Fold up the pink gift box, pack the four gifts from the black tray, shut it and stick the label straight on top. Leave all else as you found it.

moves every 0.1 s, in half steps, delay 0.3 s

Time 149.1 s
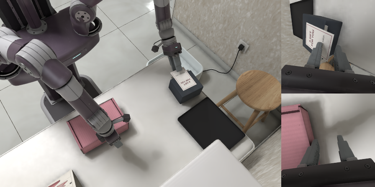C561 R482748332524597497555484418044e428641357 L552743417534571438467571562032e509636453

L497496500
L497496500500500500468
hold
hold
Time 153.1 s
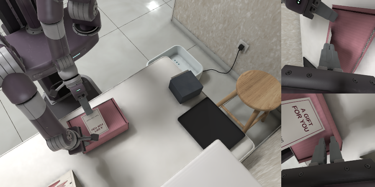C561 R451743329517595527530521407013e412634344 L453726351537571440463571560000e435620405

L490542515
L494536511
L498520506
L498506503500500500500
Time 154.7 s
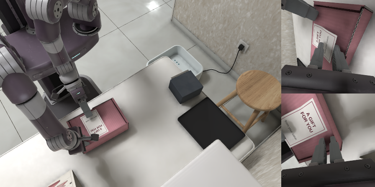C561 R451743329517595527530521407013e412634344 L450739355538570439463572560024e430630398

L481500531509500507500
L481498534512500507500
L487494523512500507500
L501482498
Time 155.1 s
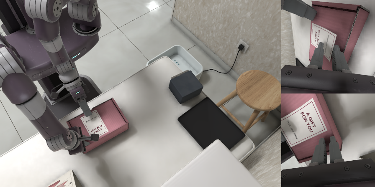C561 R451743329517595527530521407013e412634344 L448739358536573442462568562024e429629400

L517470475498500499500
L531476451492500497500
L540492435492500497500
L545502426494500495500
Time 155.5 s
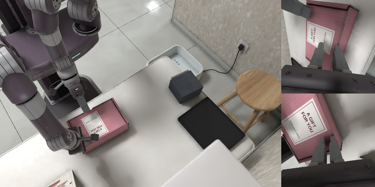C561 R451743329517595527530521407013e412634344 L448735359534576445460565565024e431624403

L546504425494500495500
L545510426494500495500
L543518432
L529522454
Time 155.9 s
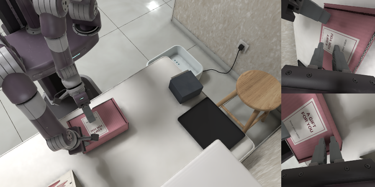C561 R451743329517595527530521407013e412634344 L457735344536573441462569562024e438627397

L513520480497500500500
L502514494
L500512500
L500508500
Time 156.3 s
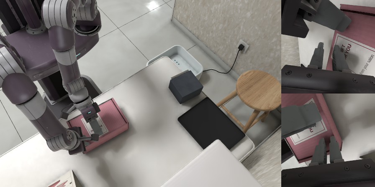C561 R451743329517595527530522407013e412634344 L464739334537571440463570560024e442633391

hold
L500502500
hold
hold
L498504503
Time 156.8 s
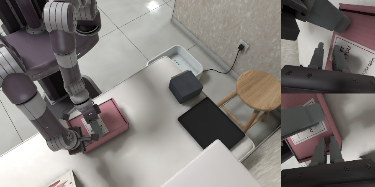C561 R451743329517595527530521407013e412634344 L464740334537570440463571560024e442634391

L495506509
L486506525
L474508543
L468508554
L467508558
L467508558
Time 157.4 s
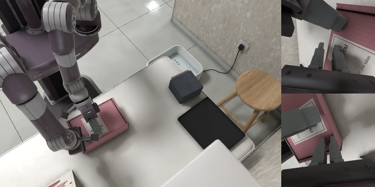C561 R451743329517595527530522407013e412634344 L461741338537570439463572559022e440634392

L467508558
L468508557
R499510502 L470506555
R497492500 L476484544506500502500
